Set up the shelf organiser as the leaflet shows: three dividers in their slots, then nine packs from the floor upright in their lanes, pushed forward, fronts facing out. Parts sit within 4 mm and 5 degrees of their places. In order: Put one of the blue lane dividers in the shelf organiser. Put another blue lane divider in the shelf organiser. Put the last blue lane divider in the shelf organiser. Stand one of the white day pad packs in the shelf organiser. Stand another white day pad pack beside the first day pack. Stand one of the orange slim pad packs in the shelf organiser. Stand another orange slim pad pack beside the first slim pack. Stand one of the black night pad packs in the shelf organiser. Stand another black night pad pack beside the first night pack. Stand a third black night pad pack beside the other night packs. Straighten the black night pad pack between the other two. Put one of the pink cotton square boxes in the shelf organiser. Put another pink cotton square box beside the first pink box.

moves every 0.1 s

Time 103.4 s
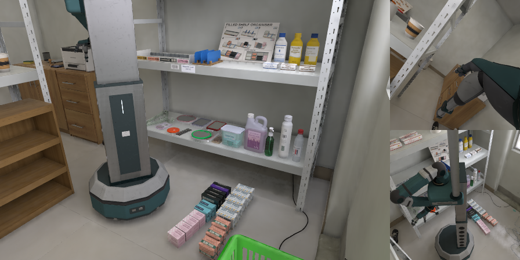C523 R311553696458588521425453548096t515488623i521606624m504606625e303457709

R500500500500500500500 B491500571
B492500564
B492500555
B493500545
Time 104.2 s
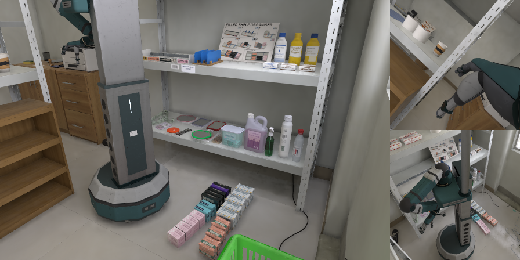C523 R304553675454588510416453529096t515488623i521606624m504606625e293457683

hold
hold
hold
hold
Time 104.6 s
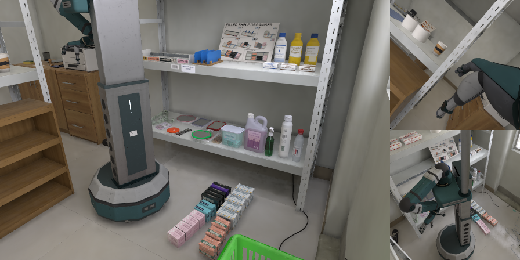C523 R304553675455588511416453529096t515488623i521606624m504606625e293457683

B500500500
hold
Ri501500500m501500500
Ri502500500
Rm502500500
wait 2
Ri501500500
hold
R500500501500500500500t500503501i501496501m500497500
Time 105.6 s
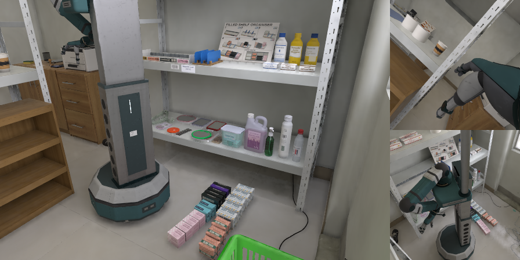C523 R304553675455588511416453529096t515488623i524605624m506606625e293457683

R502500506499503500500t500511501i500485501m500488500
R504499515497508501500t500511501
R508498529494516502500t500513500i500489500m500488500
R514497544492523503500t500511500i500489500m500488500
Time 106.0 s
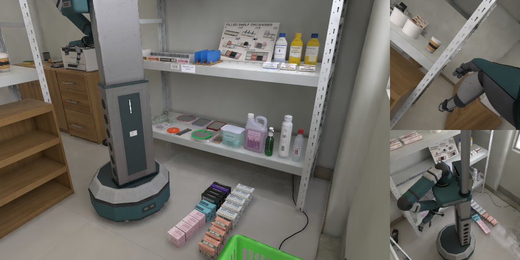C523 R306553682455588512421454541078t515500624i524590625m506594625e296456691

R520495554491529504500t500512500i500488500m500488500
R526494560491531505500t500514500i500489500m500488500
R531494561492533507500t500512500i500488500m500488500
R536493560493533508500t500511500i500495500m500488500
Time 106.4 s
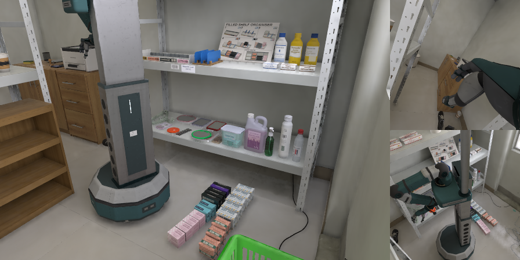C523 R316550706455587520452457576049t515515624i524577626m506580625e312452718

R542492557494532509500t500509500i500494500m500495500
R547491555495532510500t500502500i500496500m500495500
R551492553496531510500t500503500
R554493550497530509500t500504499i500497499m500496499
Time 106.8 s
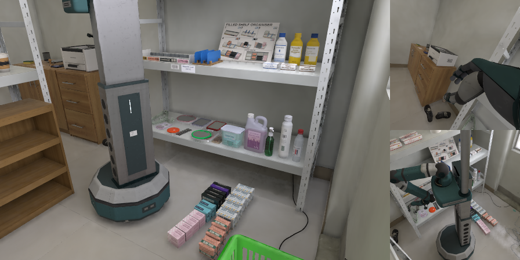C523 R334547730455583534498461592035t515521625i524571626m506572625e339446737

R556493547499528509500t500502500i500499500m500498500
R559492544500528509500
R564492540500527509500i500501500
R568492535500527509500
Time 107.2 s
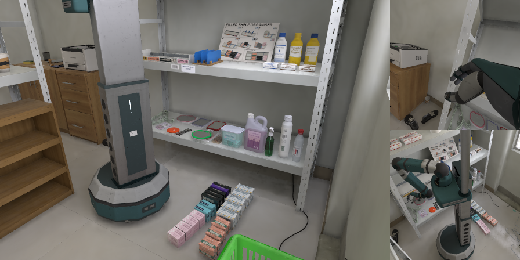C523 R358544749461578549539466585032t515523624i524570626m506570625e367438744

R571491530501526509500
R572491525502525508500
R572493521502523507500
R571494519502521506500
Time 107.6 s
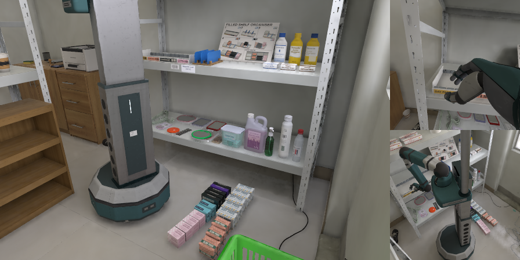C523 R388540761471572563571472564032t515523625i524570625m506570625e392431741

R571494515503520506500
R572493510503520506500
R574492505503520505500
R576491501503519505500
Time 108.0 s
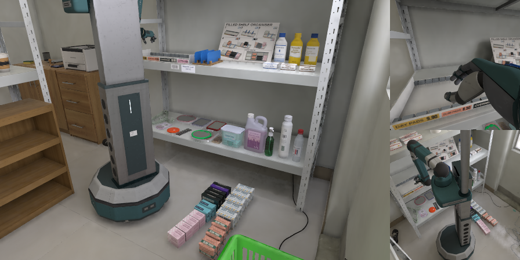C523 R418537767484567573589477540032t515523625i524570625m506570625e411425734

R576490495504519505500
R577489490504519505500
R577489486504519504500
R576489482504518504500
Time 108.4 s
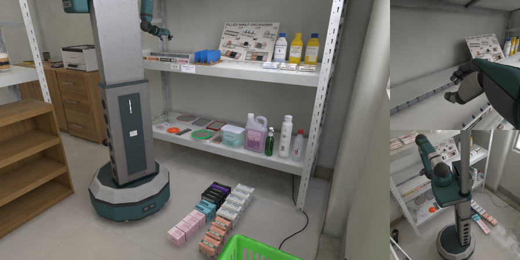C523 R450533765500562579598483513032t515523625i524570625m506570625e426420722

R573490479504517504500
R571490476504516503500
R570490472504516503500
R569490468504516503500
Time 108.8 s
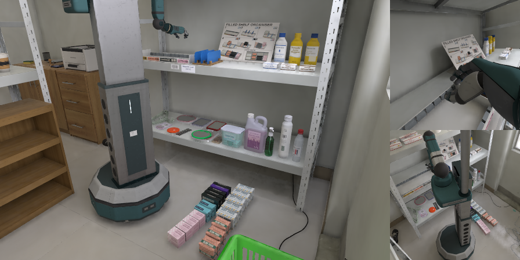C523 R480529756516557581599489488032t515523625i524570625m506570625e437417709

R567489463504516503500
R565487460504515503500
R562487458504515503500
R558487456504514502500
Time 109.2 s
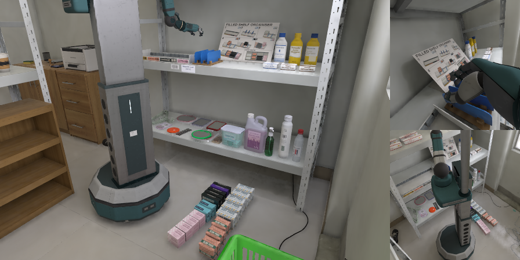C523 R508523740531553579594495466032t515523625i524570625m506570625e445415697

R551489456504513502500
R544490459503511502500
R532492468502508501500
R521495478501506500500
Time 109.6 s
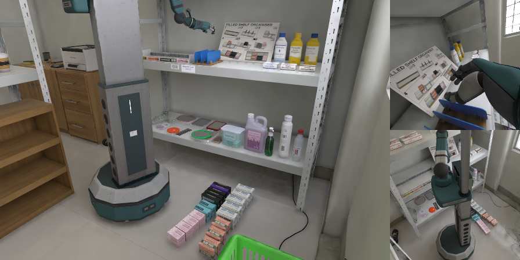C523 R527519725542550576588500452032t515523625i524570625m506570625e449414686

R511497487501503500500
hold
hold
hold
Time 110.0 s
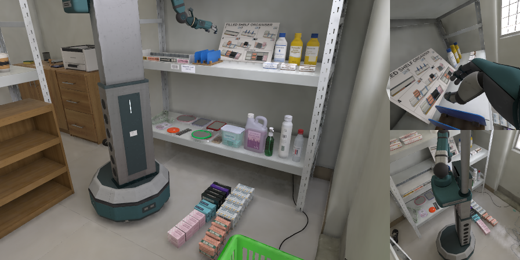C523 R530518721544549575586500449032t515523625i524570625m506570625e449414685

hold
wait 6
R500499500e497501499
Re494502497
hold
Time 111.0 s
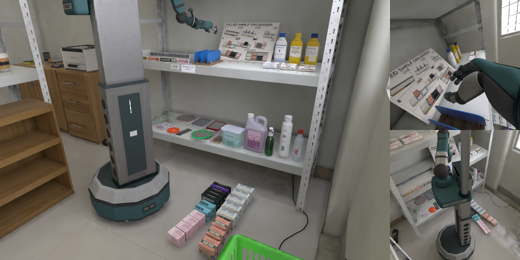C523 R530519721544549575586500449032t515523625i524570625m506570625e448414684

hold
Re495502498
Re495503498
Re495503498
